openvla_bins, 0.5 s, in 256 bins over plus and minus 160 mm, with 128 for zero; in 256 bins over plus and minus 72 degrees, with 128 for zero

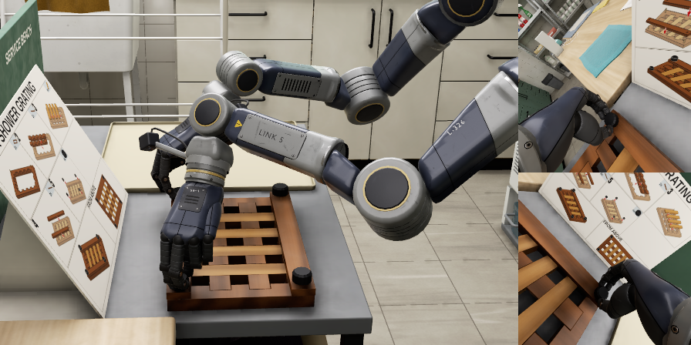R -142 30 1439, -2 91 40, -95 11 -30, 20, tips 10 30 123, 23 64 125, 4 65 126, -10 42 56, -22 42 51. L -113 151 1161, -2 92 40, 29 -38 88, 19, tips 13 -29 124, 21 -66 125, 7 -61 125, -10 -43 56, -22 -42 51. Base. Camera 1545, 2 -91 -41

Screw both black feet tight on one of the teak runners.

128 128 128 128 151 138 13 129 128 128 128 128 128 128 128 128 128 129 127 128 128 128 128 128 128 128 128 128 11 128 128 128 128 128 128 128 128 128 128 128 128 128 128 128 128 128 128
